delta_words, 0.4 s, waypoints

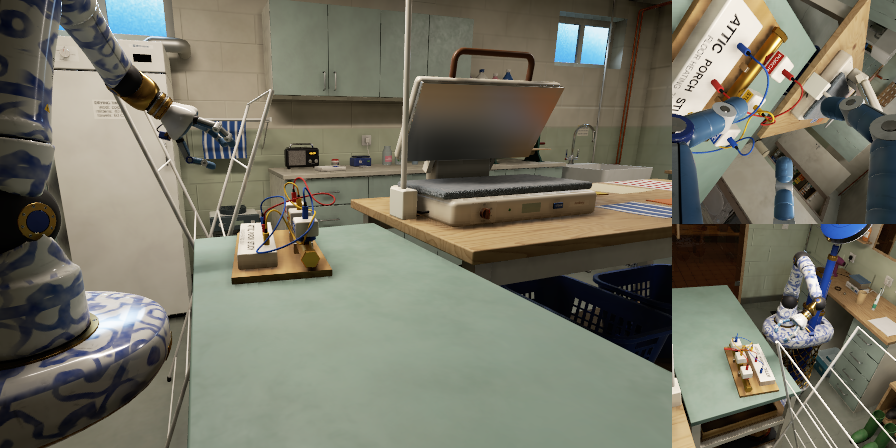R -288 37 983, 69 62 37, 54 -78 31, 73, tips 0 -44 146, 38 22 147, -39 22 147. Base. Camera 298, 0 23 97, 100 1 0

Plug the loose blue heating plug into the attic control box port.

R left 5 up 17 near 2 tipaway 0t500500500i500500500m500500500
